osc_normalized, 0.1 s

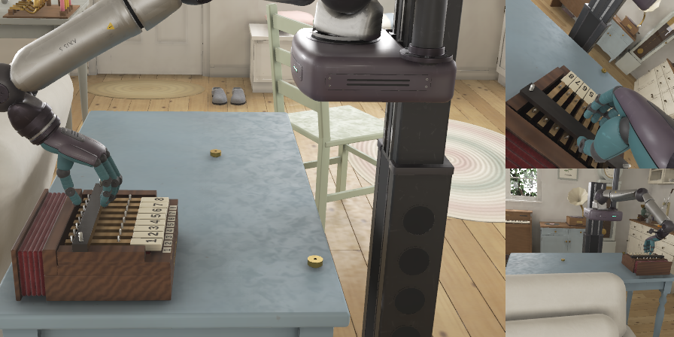R 514 230 913, -6 -2 -100, -99 -14 6, 31, tips 15 24 124, 21 69 125, 4 70 125, -13 70 121, -27 72 109. Base. Camera 296 1425 1431, -5 -93 -36, -100 4 2

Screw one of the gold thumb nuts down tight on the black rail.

[0.000, 0.000, 0.000, 0.000, 0.000, 0.000, 0.32, 0.000, -0.013, 0.003, 0.000, 0.022, 0.003, 0.000, 0.000, 0.000, 0.000, 0.000, 0.000, 0.000, 0.000, 0.000, 0.000, 0.000, 0.000]
